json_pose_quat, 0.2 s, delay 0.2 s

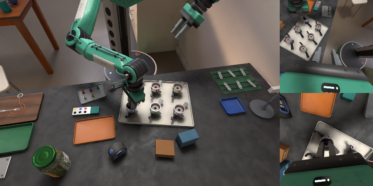R 617 -592 63, -3 -13 -99, -97 26 -1, 14. L 591 -253 260, -32 -51 -80, -85 53 0, 35. Camera 902 -853 655, -41 46 -79, 74 67 0
{"right": {"position": [0.617, -0.592, 0.063], "rotation": [0.049, 0.606, -0.792, 0.041], "gripper": 0.014}, "left": {"position": [0.591, -0.253, 0.260], "rotation": [0.276, 0.460, -0.830, 0.152], "gripper": 0.035}}

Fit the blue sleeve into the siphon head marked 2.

{"right": {"position": [0.617, -0.593, 0.072], "gripper": 0.011}, "left": {"position": [0.591, -0.256, 0.257], "rotation": [0.279, 0.466, -0.825, 0.157]}}
